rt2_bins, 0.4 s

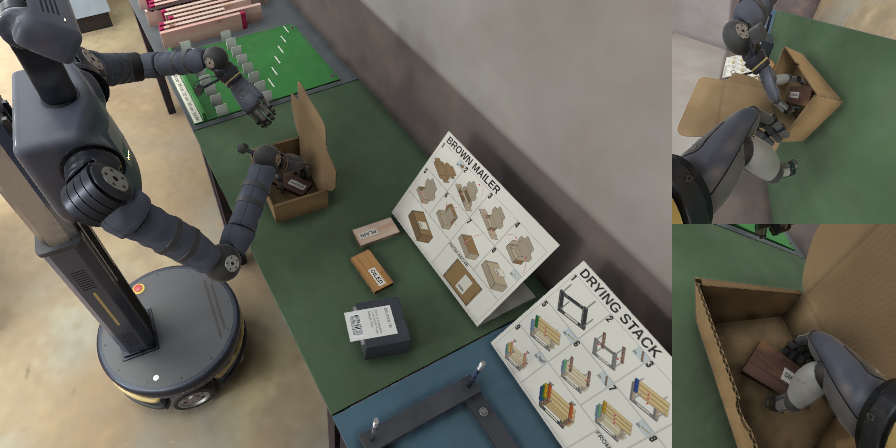R 531 5 818, 0 0 -100, 80 60 0, 72, tips 15 3 124, 21 90 126, 4 90 125, -13 90 122, -28 89 108. L 516 190 929, 50 -1 -87, -5 100 -3, 37, tips 15 -21 124, 21 -72 125, 4 -73 125, -13 -73 122, -27 -75 109. Base. Camera 261 -1010 1933, 24 57 -79, 92 -39 0

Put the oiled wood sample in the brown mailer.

0 128 128 150 128 128 128 43 128 129 128 128 128 128 128 128 128 128 128 128 128 129 128 128 128 128 128 128 128 158 128 128 128 128 128 128 128 128 128 128 128 128 128 128 128 128 128 128
